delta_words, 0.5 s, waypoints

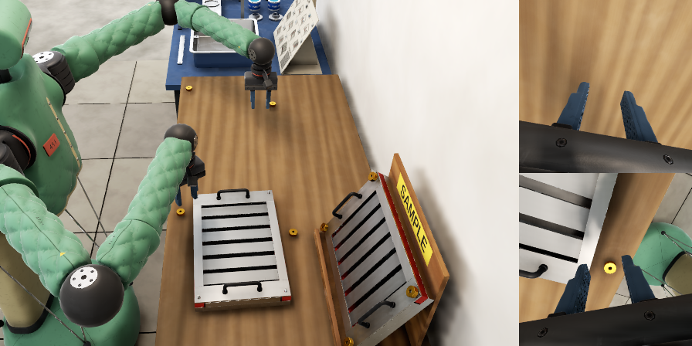R -192 1038 1078, 0 100 -1, -80 -1 -59, 41. L 22 1022 1541, 0 100 -1, -100 0 -4, 41. Base. Camera 1154, 1 66 75, 100 -2 0

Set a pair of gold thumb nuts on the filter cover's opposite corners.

R left 24 down 56 away 43 ccw 19 L right 32 down 18 away 119 ccw 27 B500500500
